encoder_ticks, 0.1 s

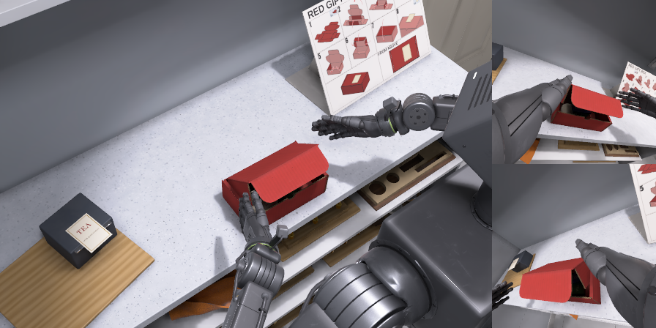R joints 20 59 -44 113 81 -26 61, 464 -131 1021, -8 92 -39, 95 -5 -31, 25, tips 46 87 62, 22 120 81, 4 129 86, -15 121 82, -33 103 71. L joints -3 52 -37 133 12 -30 107, 389 76 1019, 13 -89 -44, -97 -21 14, 25, tips 46 -87 63, 23 -120 81, 4 -129 85, -15 -122 82, -34 -103 71. Torso joints 856. Base. Camera -91 512 2021, 50 -36 -79, -58 -81 1
2274,2724,1547,3328,2967,1748,2745,25,46,87,62,22,120,81,4,129,86,-15,121,82,-33,103,71,2011,2645,1629,3560,2189,1702,3268,25,46,-87,63,23,-120,81,4,-129,85,-15,-122,82,-34,-103,71,856,0,0,2048

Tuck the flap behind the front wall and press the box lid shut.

2353,2703,1527,3255,3135,1608,2427,25,46,87,62,22,120,81,4,129,86,-15,121,82,-33,103,72,2074,2659,1533,3601,2116,1616,3158,25,46,-87,62,23,-121,81,4,-129,85,-15,-122,82,-34,-103,71,856,0,0,2048
